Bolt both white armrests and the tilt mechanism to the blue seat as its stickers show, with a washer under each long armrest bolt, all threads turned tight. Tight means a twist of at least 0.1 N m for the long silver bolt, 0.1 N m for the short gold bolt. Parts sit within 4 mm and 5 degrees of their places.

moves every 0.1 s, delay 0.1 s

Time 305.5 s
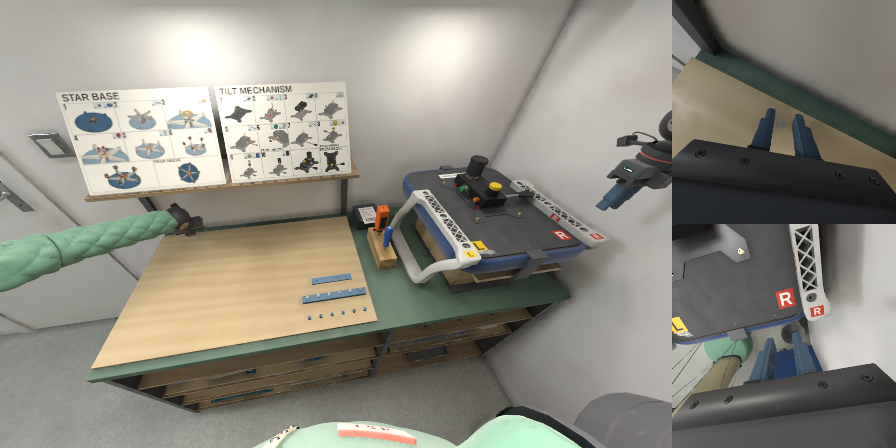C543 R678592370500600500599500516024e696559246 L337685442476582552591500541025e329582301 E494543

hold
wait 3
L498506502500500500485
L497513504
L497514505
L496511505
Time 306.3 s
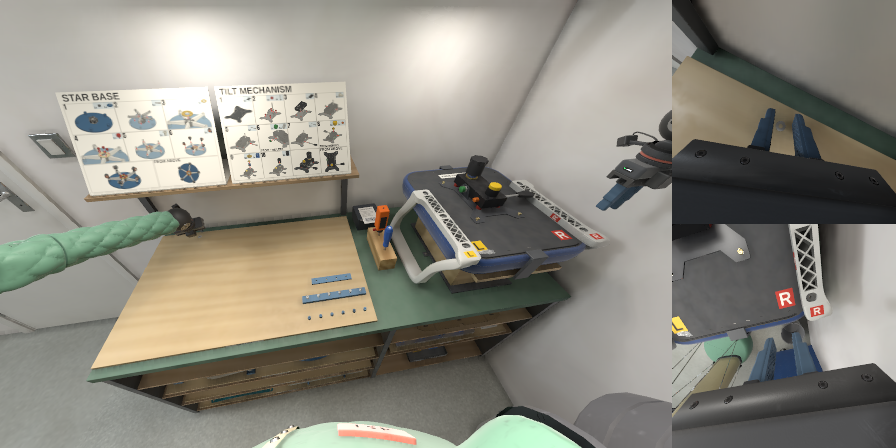C543 R678592371500600500599500516024e696559246 L336689443476582552591500541014e331585304 E494543

L498508503
L499505500
hold
L499501499
hold
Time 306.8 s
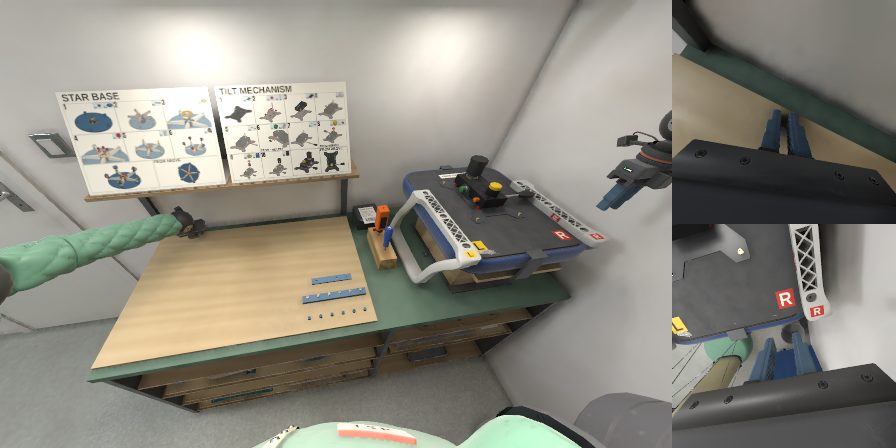C543 R678592370500600500599500516024e696559246 L335692445476582552591500541010e332587305 E494543

hold
L502501493
L505502487
L508502480e495498493
L510502475
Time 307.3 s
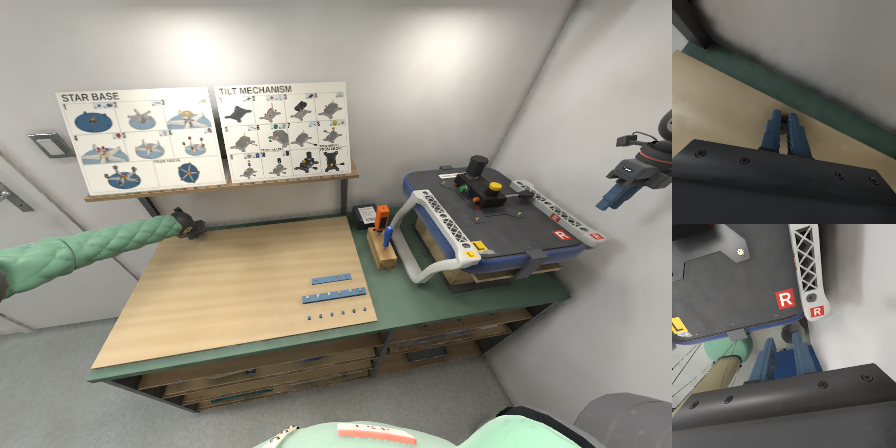C543 R678592370500600500599500516024e696559246 L337692442476582553591500541010e330586302 E494543

L511502473498500499500
L510502474497500498500
L511502475496500498500
L511502474496500498500
L511502474496500498500e496496495
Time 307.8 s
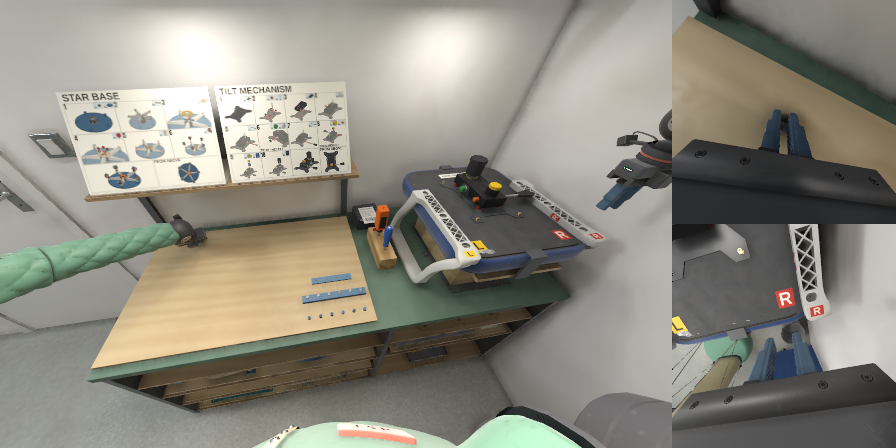C543 R678592371500600500599500516024e696559247 L342692429477583550591500541011e324584294 E494543

L510502473496500498500
L511502474496500498500
L510502474495500498500
L511502473494500497500
L512502473494500497500
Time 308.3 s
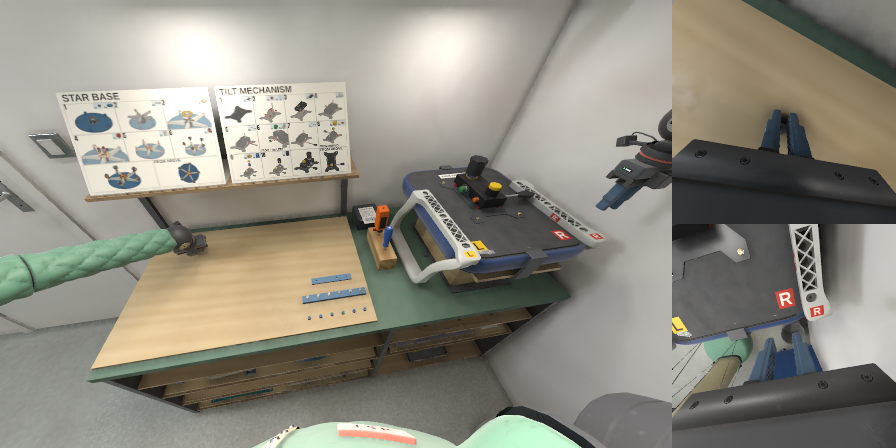C543 R678592371500600500599500516024e696559247 L348692416480587545591500541010e320582288 E494543

L510502474494500498500
L510502475494500497500e498496498
L509502478494500497500
L506501482495500498500
L503498490
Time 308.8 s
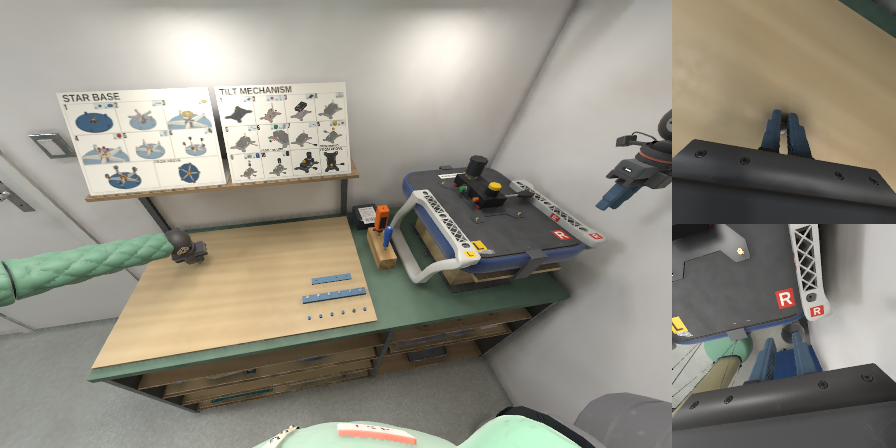C543 R678592371500600500599500516024e696559247 L354693404484592535591500541010e318579284 E494543

L500494496498500499500
L500491498493500496500
L501491497488500494500
L502492496486500493500
L501491496484500493500
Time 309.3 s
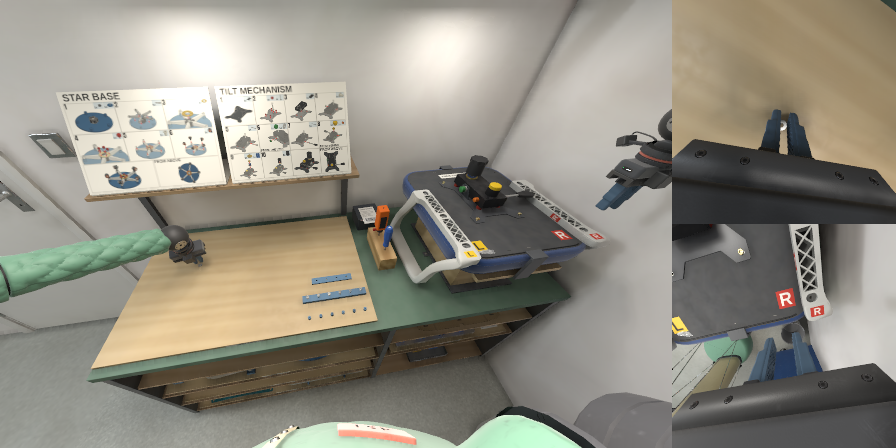C543 R678592371500600500599500516024e696559247 L355690401490597522591500542010e319577286 E494543

L501491495484500493500
L502492495486500493500e509499519
L500495496491500496500
L499497498
hold
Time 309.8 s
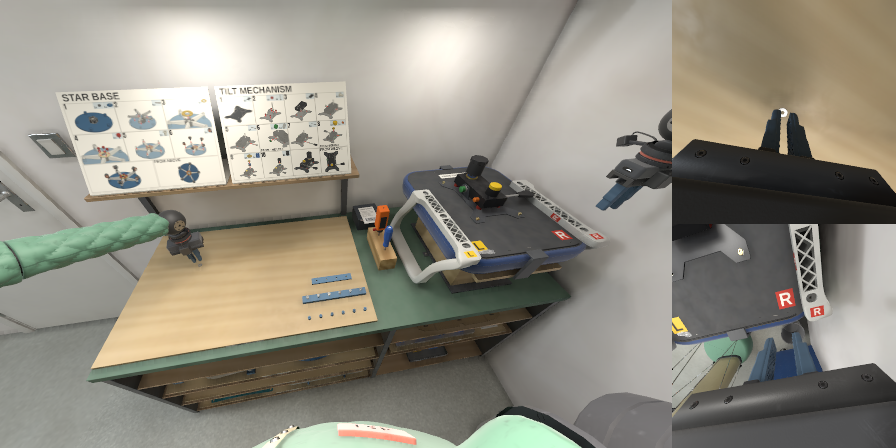C543 R678592371500600500599500516024e696559246 L356687399500600500591500541010e321576291 E494543

hold
L499499500500500500515
hold
hold
hold
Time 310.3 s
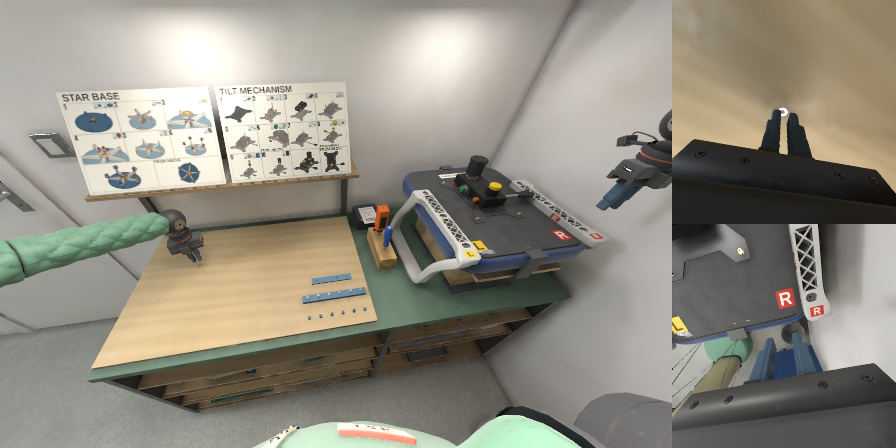C543 R678592371500600500599500516024e696559247 L356687400500600499591500541024e321576291 E494543

hold
hold
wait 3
L499507498
L499514497
L500515497
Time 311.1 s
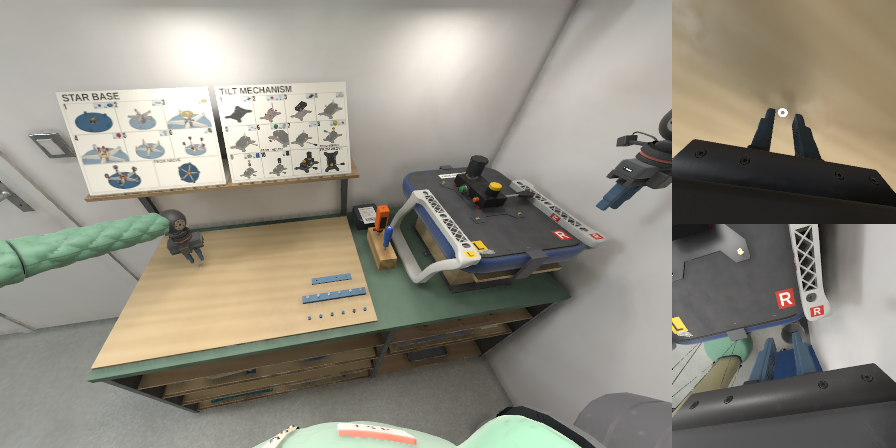C543 R678592371500600500599500516024e696559247 L356689399500600499591500542025e321578292 E494543

L500511499
L499508499
L499506499
L499504499
L499505498
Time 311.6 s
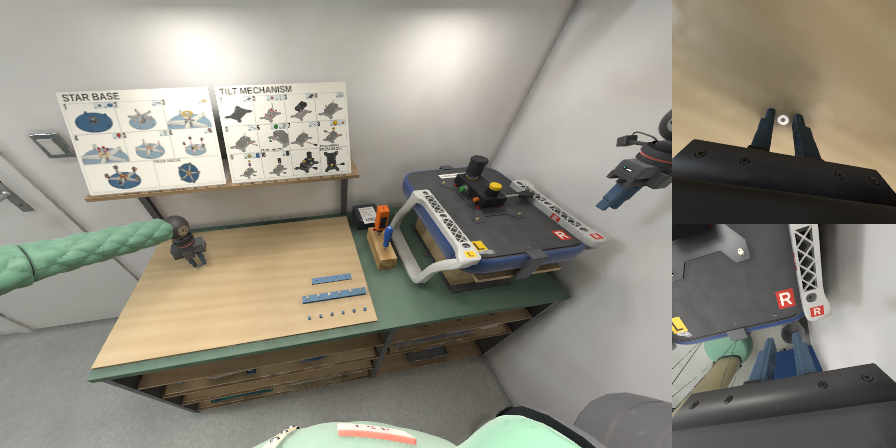C543 R678592371500600500599500516024e696559247 L356694400500600500591500541025e322580293 E494543

hold
hold
L499505498500500500475
hold
hold
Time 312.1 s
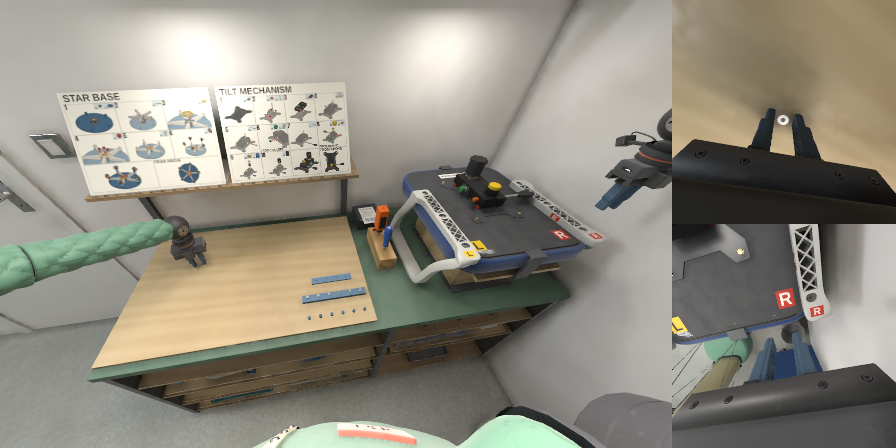C543 R678592371500600500599500516024e696559247 L356694400500600500591500541025e322580293 E494543

hold
hold
hold
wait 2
L501494497
L505485496
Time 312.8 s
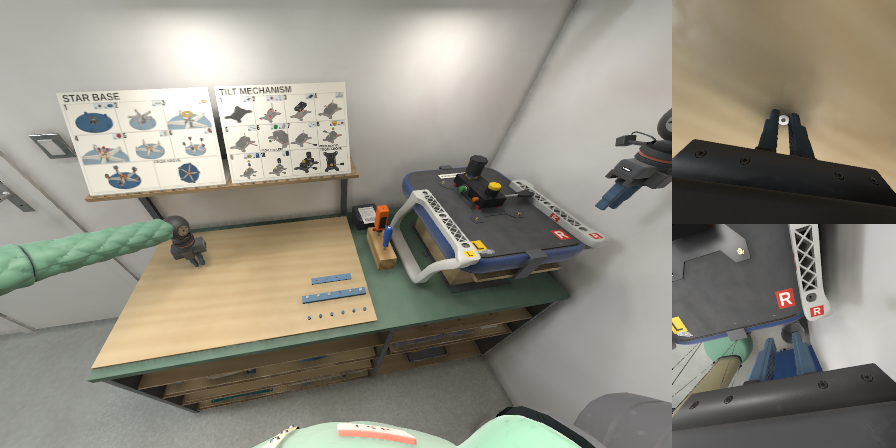C543 R678592371500600500599500516024e696559247 L356694400500600500591500541015e322579292 E494543

L518481493500502500500e499492501
L533485487500503500500e501494504
L541490485500503500500e503498506
L543493484500503500500e504502507
L543495485e505502509
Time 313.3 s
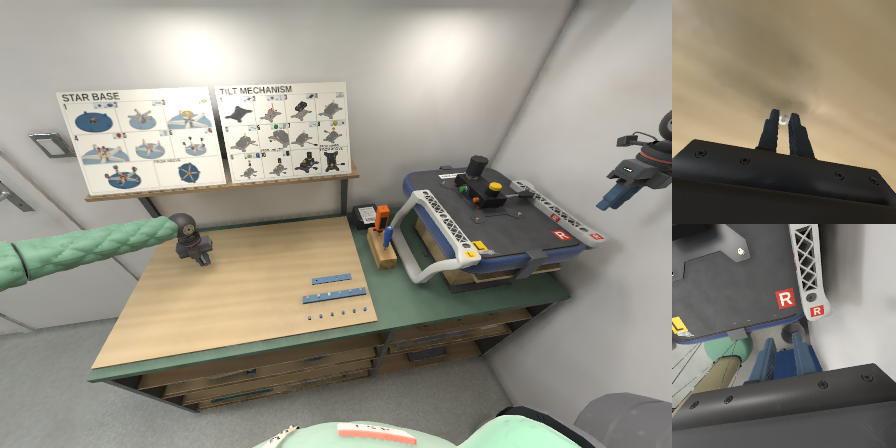C543 R679592371500600500599500516024e696559247 L371687394499600500593500538015e321576292 E494543

L542496485500502499500
L542496485499503499500
L542497484499503500500
L543496484500503500500e509504515
L543496484e510504516
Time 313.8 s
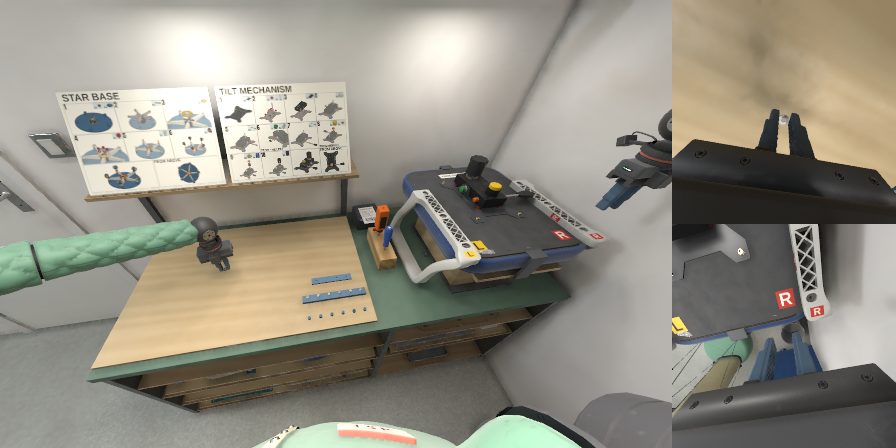C543 R678592371500600500599500516024e696559247 L394685386499600500594501533015e324578296 E494543

L543496485500502499500e511505517
L541497485500503499500
L542497485500503500500
L542496485500503500500
L543496484e516507521
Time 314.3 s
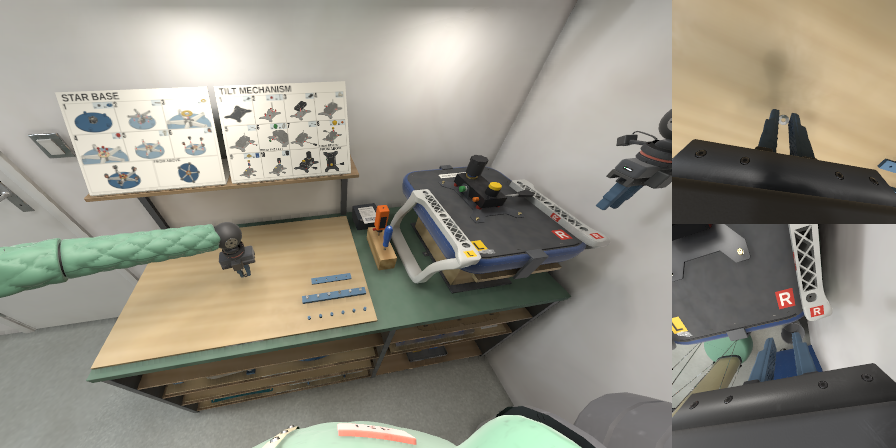C543 R678592371500600500599500516024e696559247 L418683378500600500596500529015e329581304 E494543

L542497485500502500500e517507522
L542497485500503499500e519507523
L543497484500503499500
L543497484500503500500
L543498484500503500500
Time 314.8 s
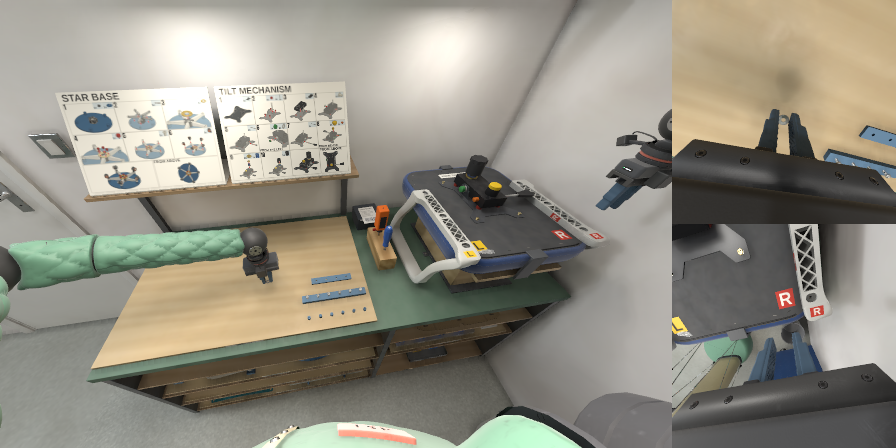C543 R678592371500600500599500516024e695559247 L441682371500600500597500524015e338585314 E494543

L542498485500502500500
L542498485500502500500e528510526
L543499484500503499500e530510526
L541500485500503499500e531512524
L534505487500503500500
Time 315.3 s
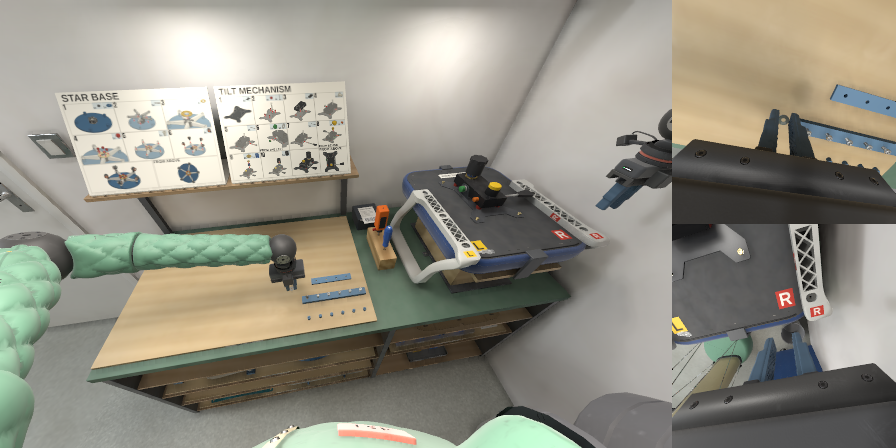C543 R678592371500600500599500516024e695559246 L465682363500600500598500519015e351590326 E494543

L525508490500502500500
L514506494
hold
L499499499
hold
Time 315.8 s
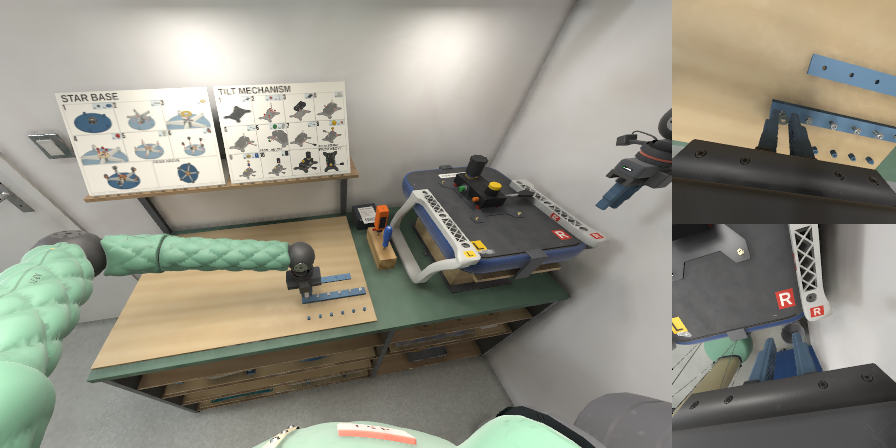C543 R677592370500600500599500516024e695559246 L474685359500600500599500517015e356594329 E494543

hold
hold
hold
hold
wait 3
L499498498
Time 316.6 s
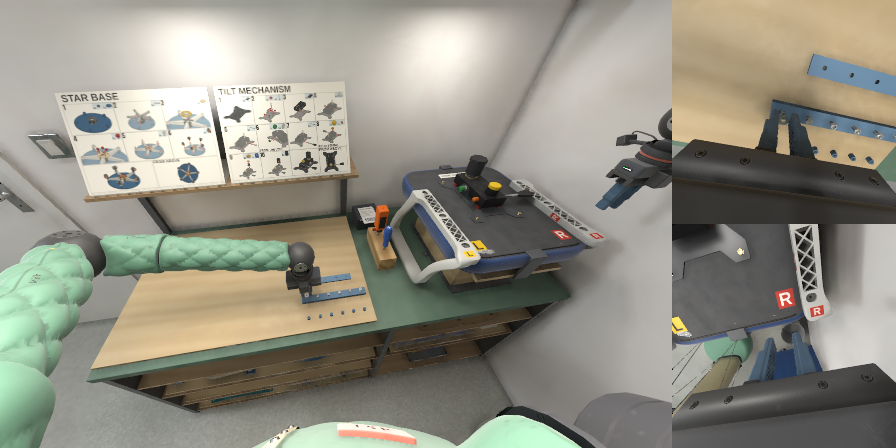C543 R678592370500600500599500516024e695559246 L474685359500600500599500517015e356594329 E494543

hold
hold
hold
L499502499500501500508
L499506500
L499507500
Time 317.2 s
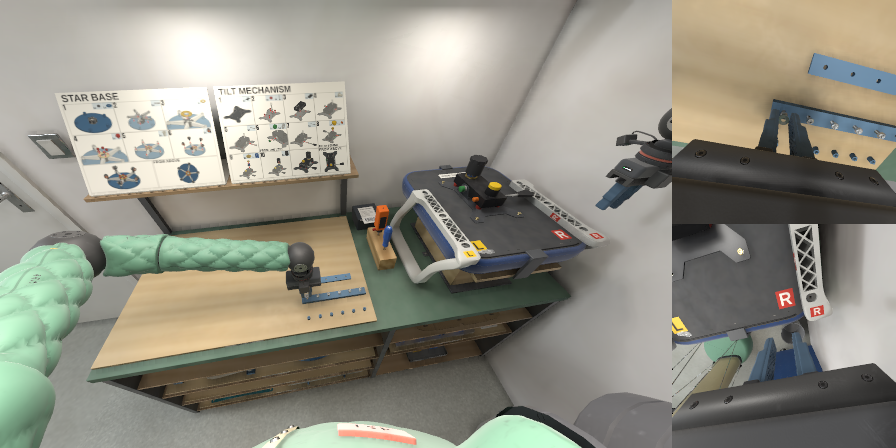C543 R678592370500600500599500516024e695559246 L474686359500600500599500516015e356595329 E494543

L499506499
hold
L500501498500500500508
hold
L499500499
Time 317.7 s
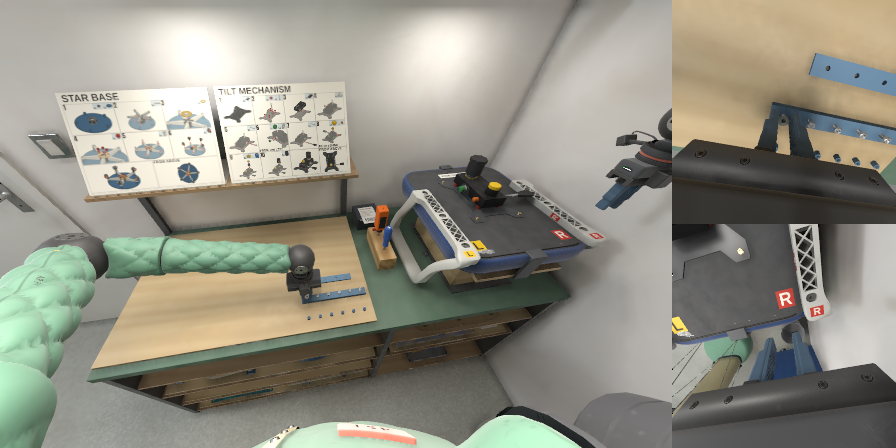C543 R678592371500600500599500516024e695559247 L474688359500600500599500516016e357596329 E494543

hold
hold
hold
L502488500501500500490
L507475502502500500500e507489510
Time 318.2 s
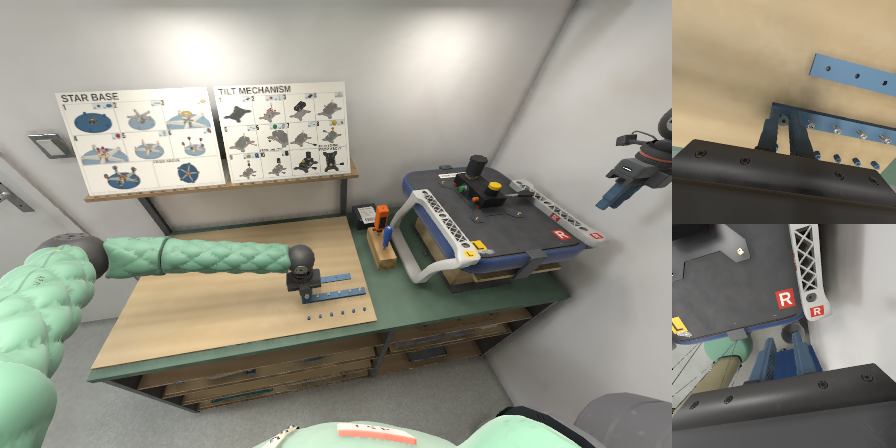C543 R678592371500600500599500516024e695559246 L474686359500600500599500516015e357595329 E494543

L519465506504500500500e516486518
L532461510505500501500e527488525
L541461512506500501500e536491529
L546461515507500501500e542488532
L547464515507500501500e545489531
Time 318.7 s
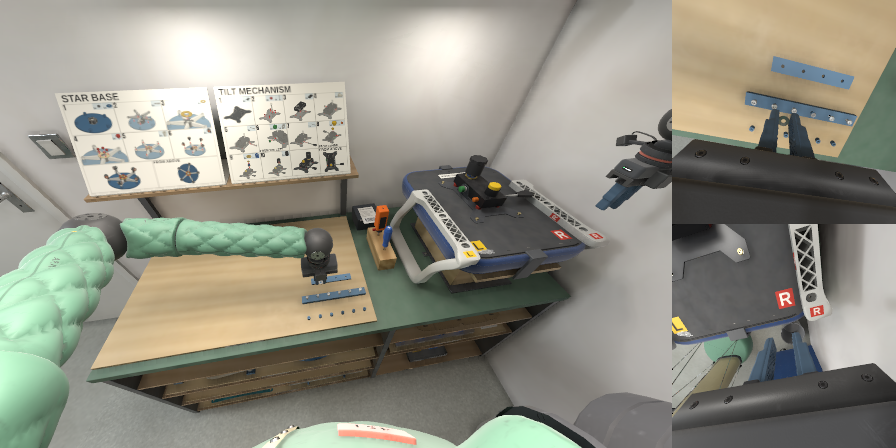C543 R678592370500600500599500516024e695559246 L492667365498600510599500516015e370588342 E494543

L548463516507500501500e548488530
L549464515507500501500e551486529
L549464515507500501500e552484527
L550465515507500501500e553486524
L550465516507500501500e554486521
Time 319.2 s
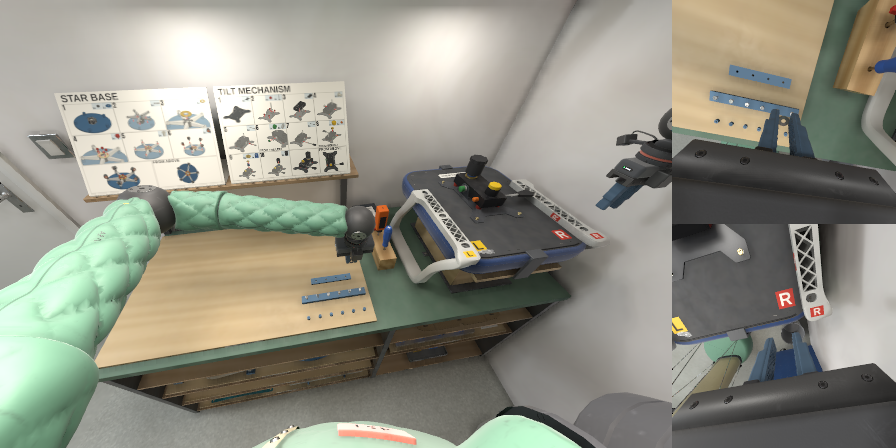C543 R677592370500600500599500516024e695559246 L519648374496597522599500516015e395580356 E494543

L549466515507500501500e555483519
L550465516507500500500e556483516
L550467515507500500500e554484513
L549466515508500501500e556481511
L550467515508500501500e558480509
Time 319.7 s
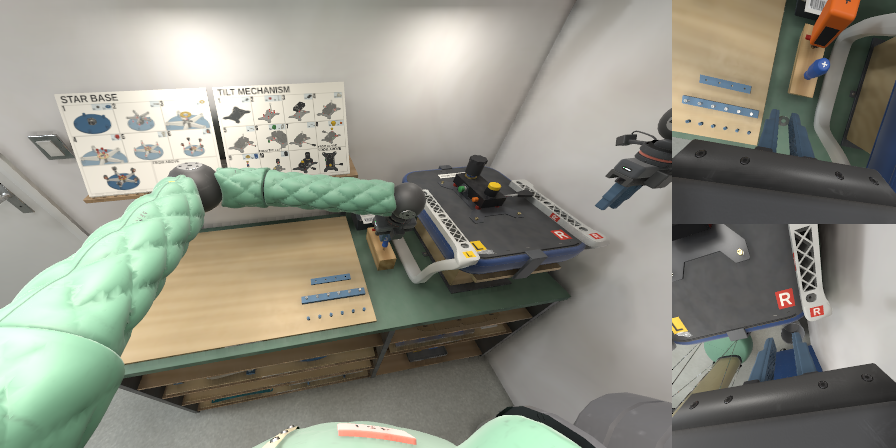C543 R677592370500600500599500516024e694559246 L546631383494594534599500517015e423569364 E494543

L551468516507500501500e558480506
L553470516507500501500e561484502
Re500494506 L552473516507500501500e559485499
L554479516508501500500e561488496
L553487515508501500500e562494493
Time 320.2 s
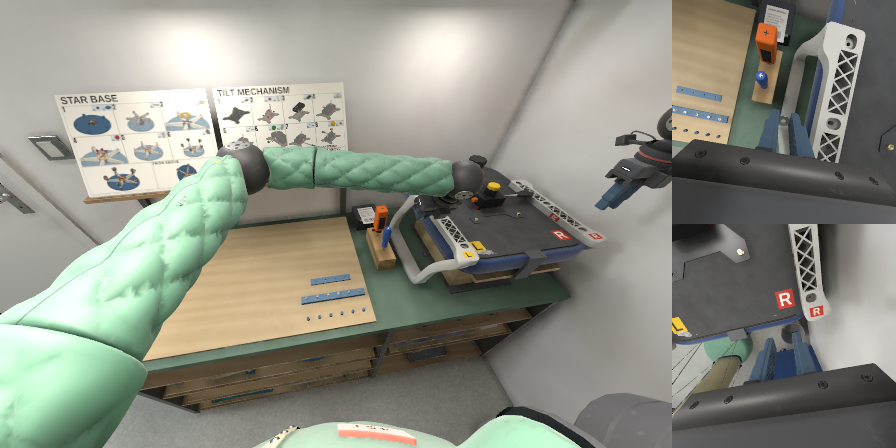C543 R676592370500600500599500516024e694559246 L575617393492589546599501517015e452559365 E494543

Re500499507 L541497512507500500500e550498492
L526506508505500500500
L511506504
L501500501501500500500
hold
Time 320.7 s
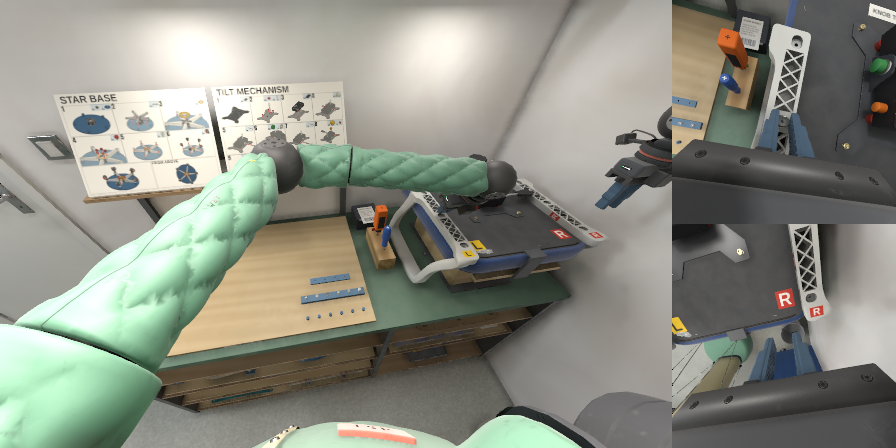C543 R676592370500600500599500516024e693559246 L587617397491585552599500517015e465558363 E494543

hold
hold
hold
L500499498
L500499498
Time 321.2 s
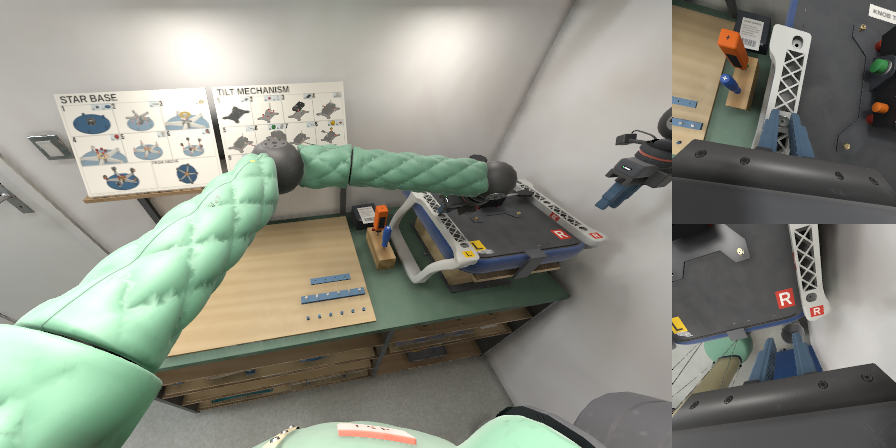C543 R676592370500600500599500516024e693559246 L588618397491585552599500517015e466558363 E494543

L499498498
hold
L499498498
hold
hold
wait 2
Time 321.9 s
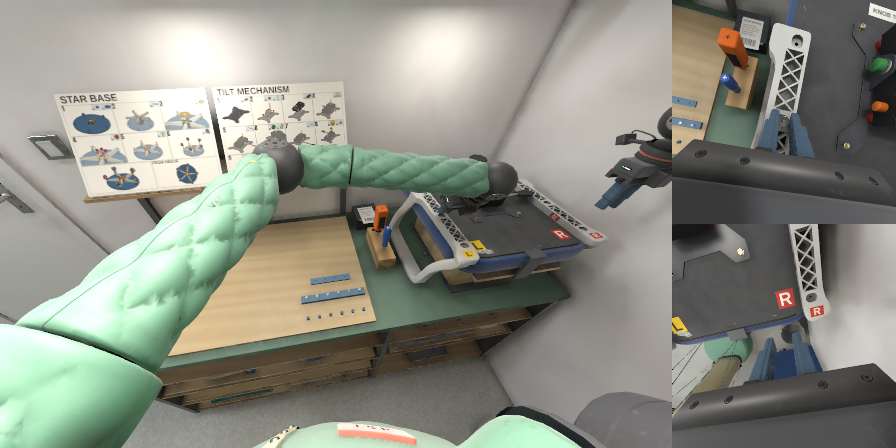C543 R676592370500600500599500516024e693559246 L588618397491585552599500517015e466559363 E494543

hold
hold
hold
L498497499
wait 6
L498502499
L498505499
L498505499
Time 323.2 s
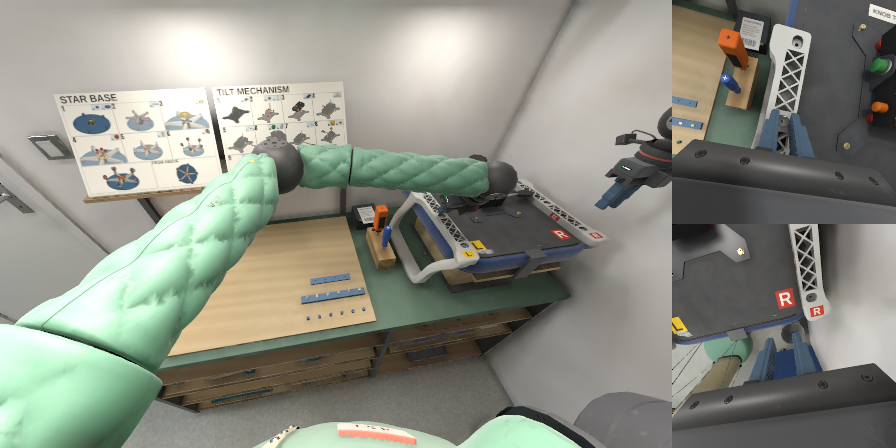C543 R676592370500600500599500516024e693559246 L588618397491585552599500517015e466559363 E494543

L499504498
hold
hold
hold
R482501499 L498498499500500500511
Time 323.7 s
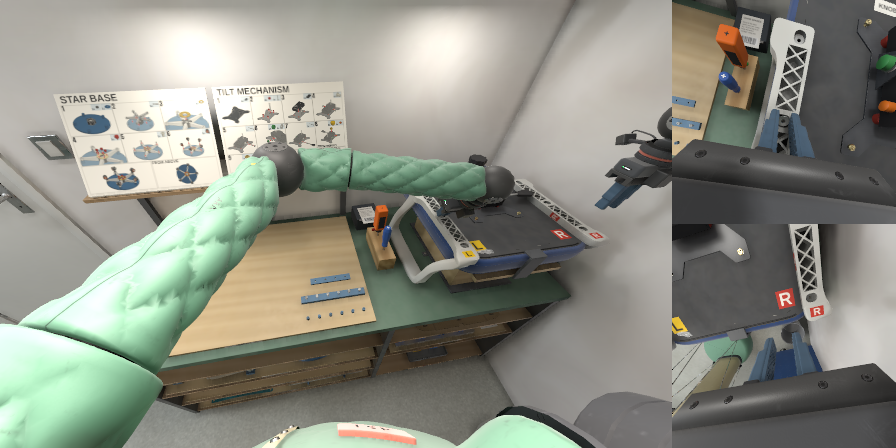C543 R676592370500600500599500516024e693559246 L588620397491585552599500517015e466560363 E494543

R463504499
R449506500
R441507500
R439508499500500501500
R440509499 L499497498
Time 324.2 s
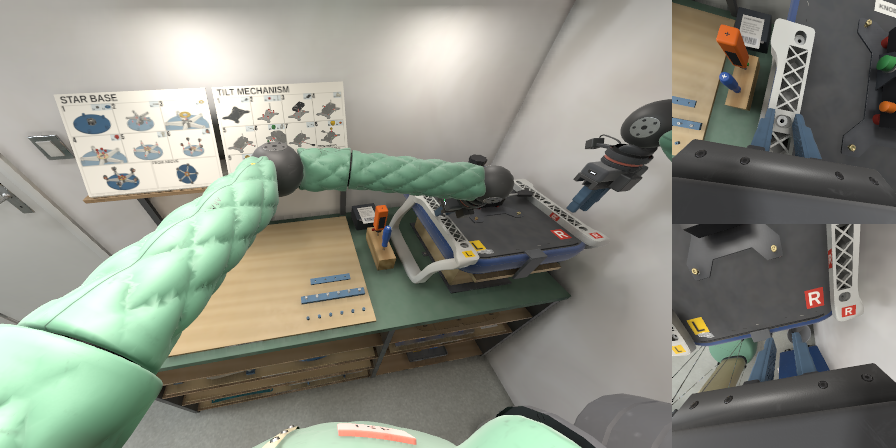C543 R653596370501600500599499516024e693556252 L587620397491585552599500517026e466560363 E494543

R439509499 L495489497
R439508499 L487481496499500499500
R438508499 L468481492497500499500e475495505
R437509500 L451487489496500499500e458495507
R437510500e491487543 L441494487495500499500e449500507
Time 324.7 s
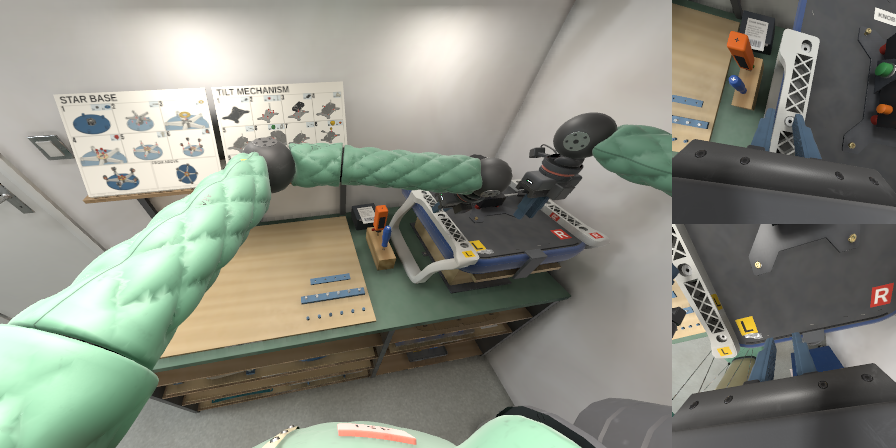C543 R620602371500600500599500516024e691551269 L578614395492586550599500517026e452557365 E494543

R440510499e489482543 L439498486494500499500
R440510499e487481546 L437498485495500499500
R442516497e484489548 L439503485495500500500
R443517498e481489550 L439502485495500500500
R445520498e477490552 L439502485494500500500
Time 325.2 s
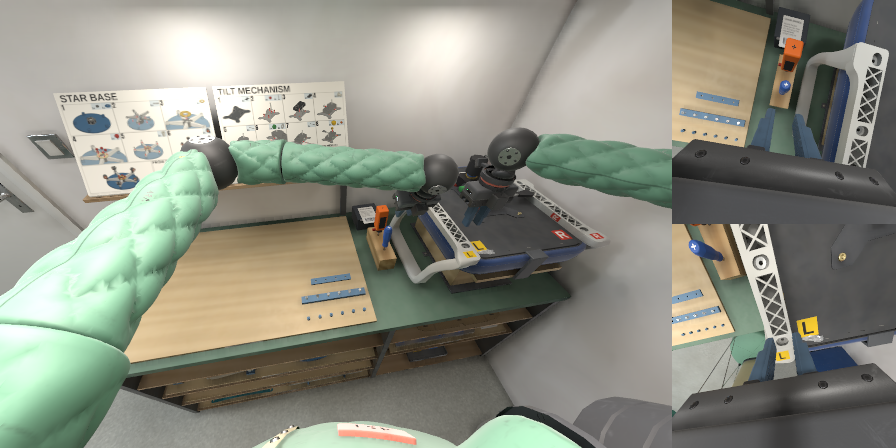C543 R589609370500600500599500516024e685543293 L546614387494591542599500516026e420559364 E494543

R447526497 L438503485494500500500
R450531497 L437502485495499499500
R454539496 L436504485494499499500e439510481
R458541496 L438503485494500500500e442504479
R461543495 L439502485495500500500e444502476
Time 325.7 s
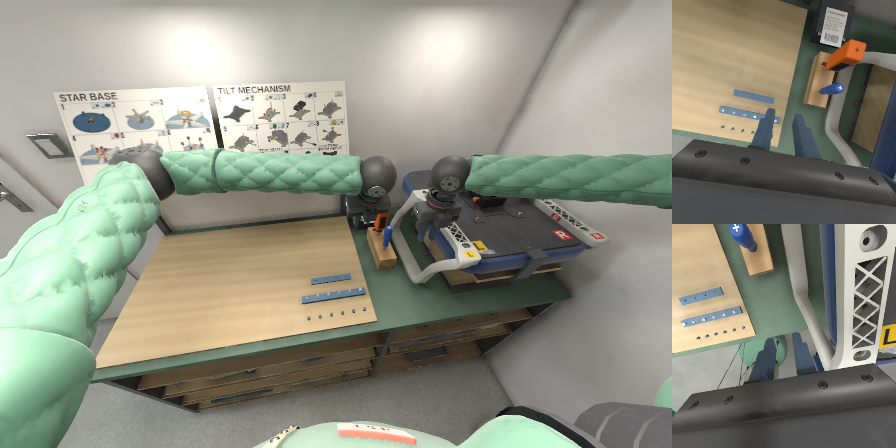C543 R563627369500600500599500516024e672543318 L514616380495595532599500517026e388561355 E494543

R462547495 L438502485495500499500e442504471
R463546496 L438502486494500499500e442505467
R464547496 L438503485494500500500e445503465
R464548496 L438503485494500500500e445504461
R465548495 L438504485494500499500e447503457
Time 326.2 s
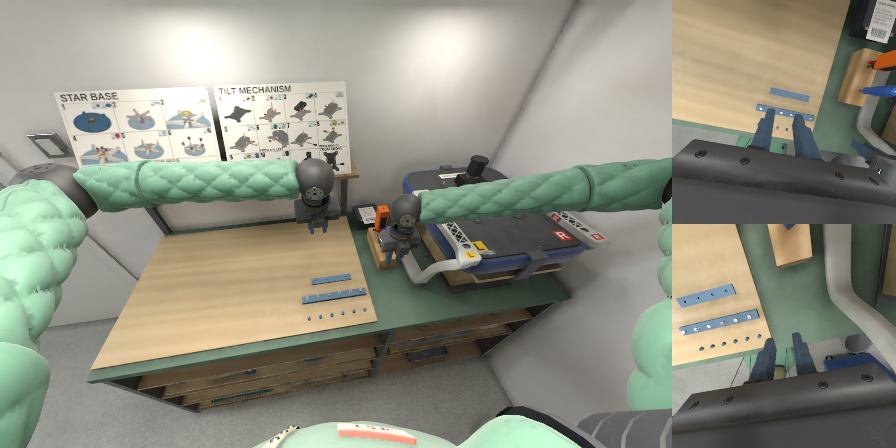C543 R544653367500600500599500516024e655553339 L481618372496597523599500516026e356562336 E494543

R465547496 L438503485495499499500e449500454
R466547495 L439502484495499500500e453499453
R470542496 L438502484495500500500e455500449
R475534497 L438502484495500499500e458499446
R486517498 L440501483495500499500e463499446
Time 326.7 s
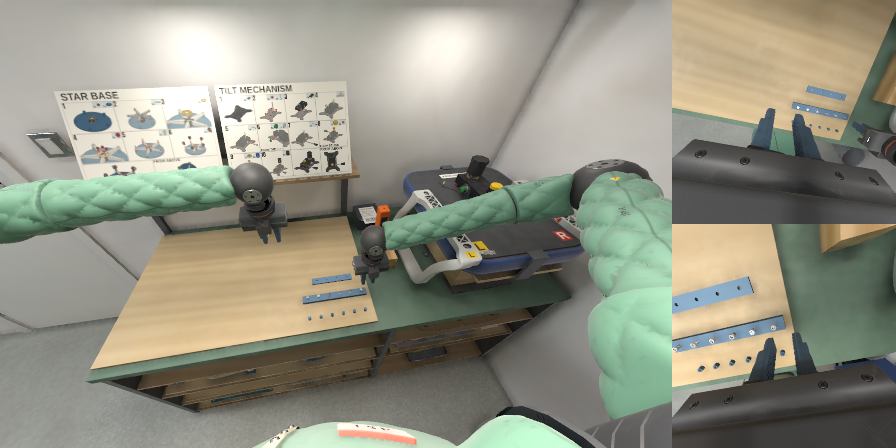C543 R527678365500600500599500516024e638568353 L448620364498599513599500517026e330561307 E494543

L439501482495500500500e465496444
R501498499 L442500480495500500500
L442499478495500500500
L445498474496500500500
L446497471496500500500
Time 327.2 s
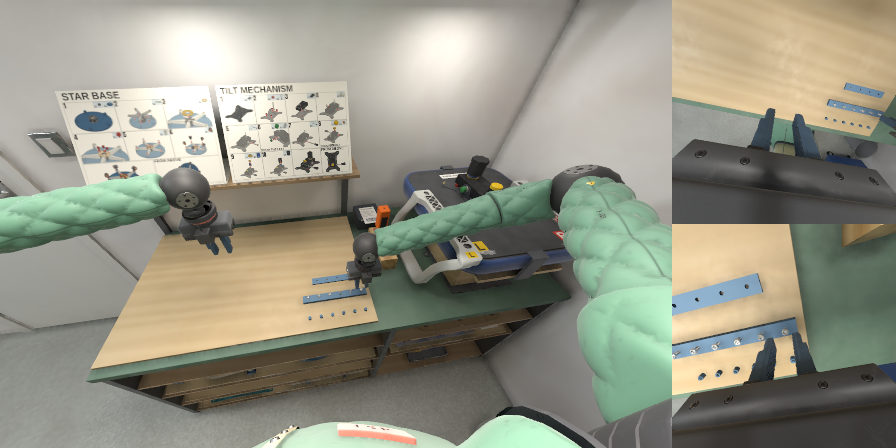C543 R524681366500600500599500516024e637569354 L415621354499600504599500516026e313559274 E494543

L455496472497500500500
L464495475497500500500
L482496485
L495498495
hold
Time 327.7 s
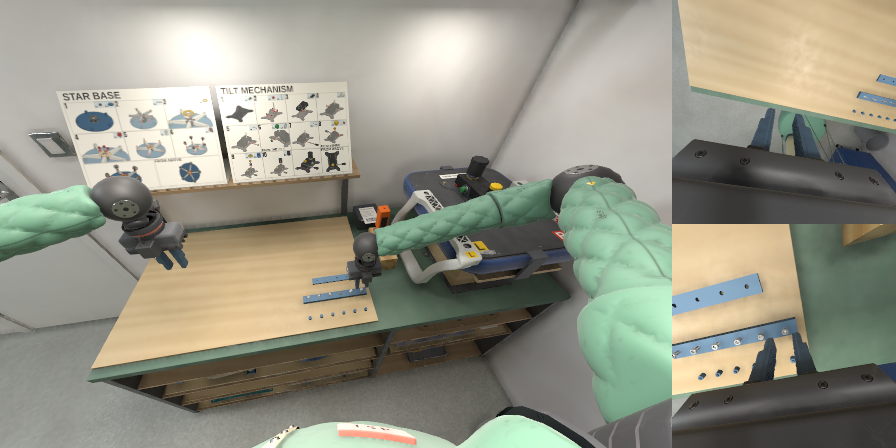C543 R525681366500600500599500516024e637569355 L397620343500600500599500516026e308557254 E494543

hold
hold
hold
R501499499 L502498498
R502499499 L503498499
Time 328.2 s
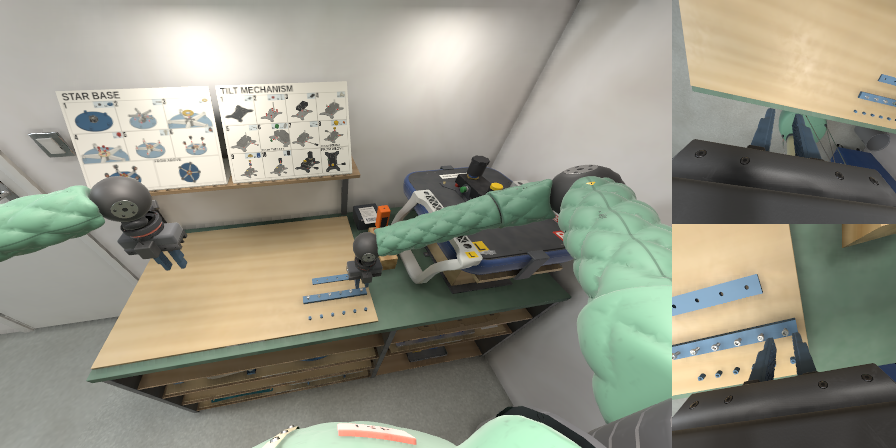C543 R525681366500600500599500516024e637569354 L397620343500600500599500516026e308556254 E494543

L503498500
hold
hold
hold
R501499499
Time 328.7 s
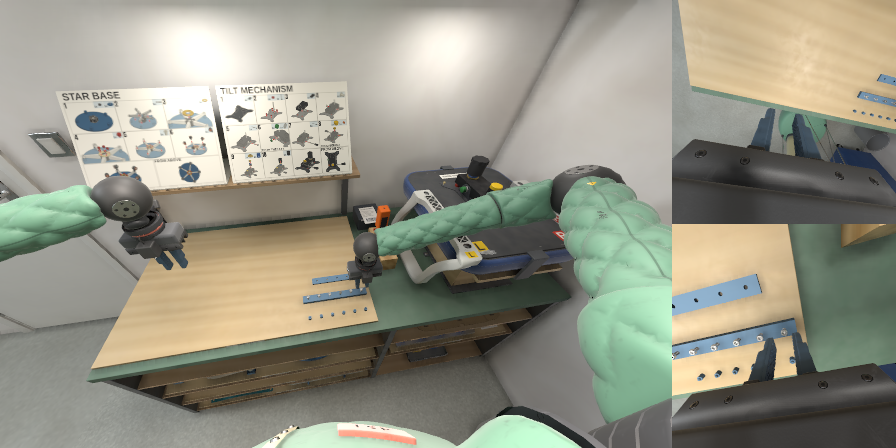C543 R525681366500600500599500516024e637569354 L397620343500600500599500516026e308557254 E494543

hold
hold
hold
hold
R501500500
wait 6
R501507500
R502514500
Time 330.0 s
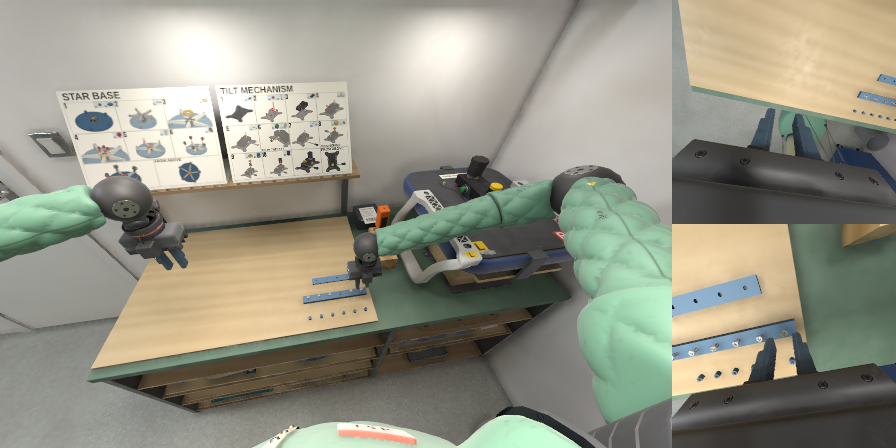C543 R525682366500600500599500516024e637570354 L397620343500600500599500516026e308557255 E494543

R502514499
R501509500
Re494500504
R501500499
hold
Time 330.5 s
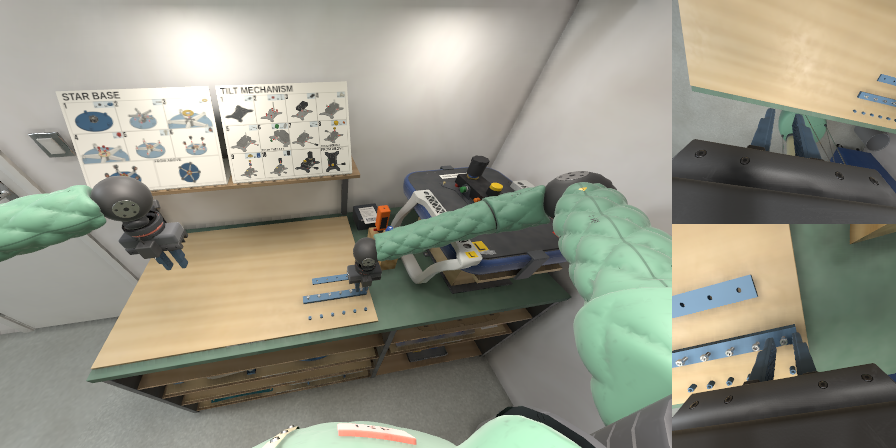C543 R525688367500600500599500516024e635572355 L397620343500600500599500516026e308557254 E494543

hold
R501499499500500500476
hold
hold
hold
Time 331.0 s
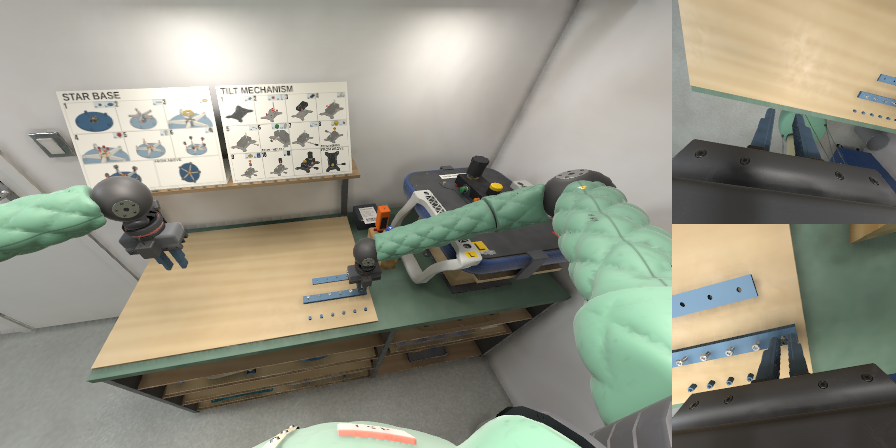C543 R525688366500600500599500516010e635572355 L397620343500600500599500516026e308557255 E494543

hold
hold
R502486500
R504471501
R511460506
R519452511e519471490
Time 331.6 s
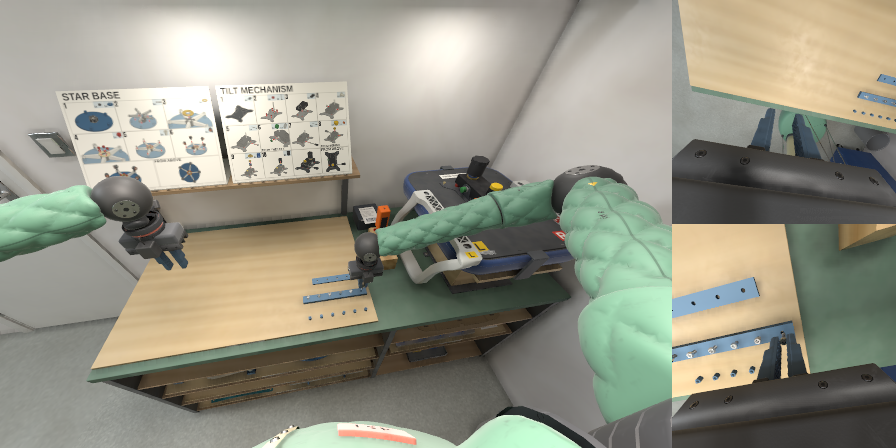C543 R527678368500600500599500516010e640566353 L397620343500600500599500516026e308557254 E494543

R527448516e525467485 Le502498507
R532448518e526469481
R535448521e528472478
R535451521e526476477 Le501499506
R536452522e523478477
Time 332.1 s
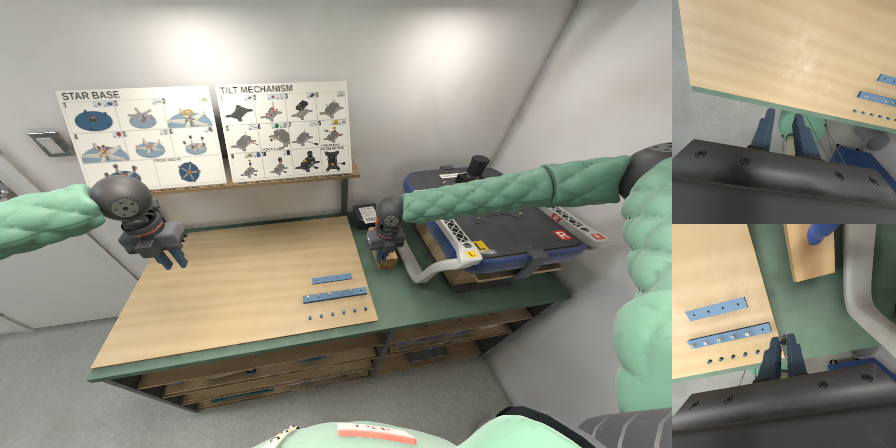C543 R543650378500600500599500517010e656550340 L397620343500600500599500516026e308555255 E494543

R537453522e521482477
R538453523e520483477
R539454523e519485477
R541455524e517487478
R541458523e512490482
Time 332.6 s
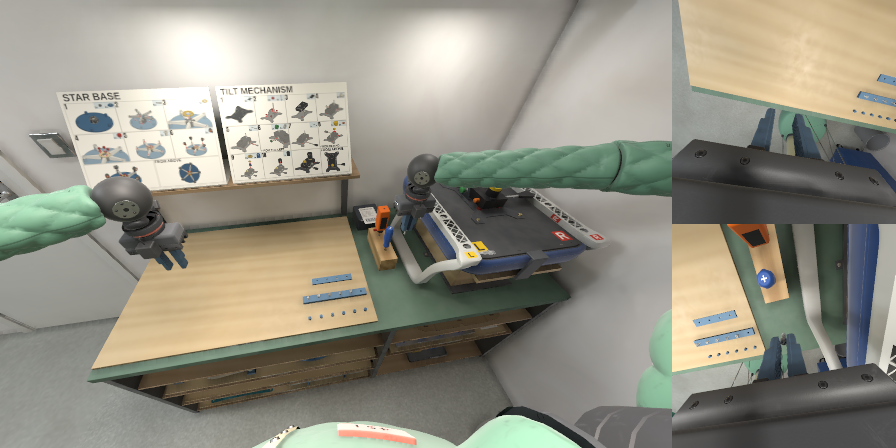C543 R564625391500600500599500517010e668540325 L397620343500600500599500516026e307555255 E494543

R543458525e511489483
R546461526
R548468526
R551474528
R554481529e505499492
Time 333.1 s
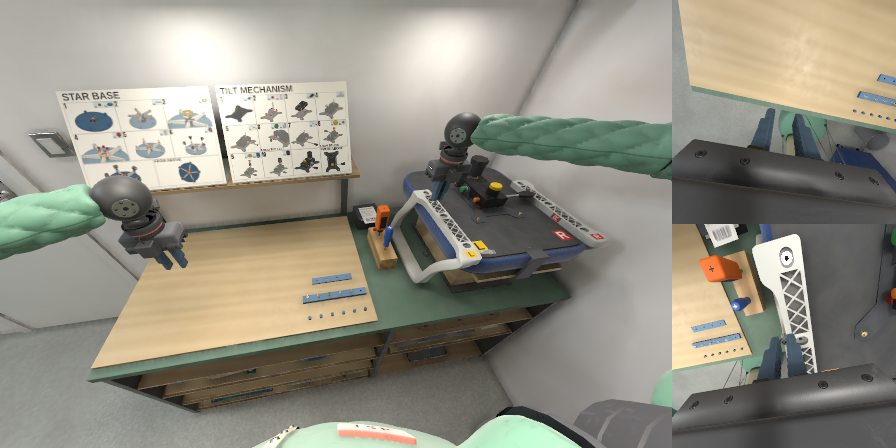C543 R589607406499600500599501517010e676537314 L397619343500600500599500516026e307555255 E494543

R556486529e503499495
R556490527e502501497
R557492528e500501500
R556495527e499502502
R557496525e498502504
